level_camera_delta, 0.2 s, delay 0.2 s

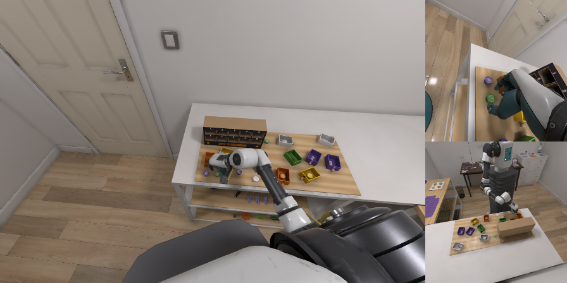R 18 701 372, 0 100 0, -81 0 59, 22, tips 15 21 124, 15 73 125, 6 44 74, -10 41 66, -22 39 59. Base. Camera 745, 0 78 62, 100 0 0

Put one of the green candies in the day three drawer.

R501507502500499500501t500499500i500501500m500500500r500500500l500500500 B500500500
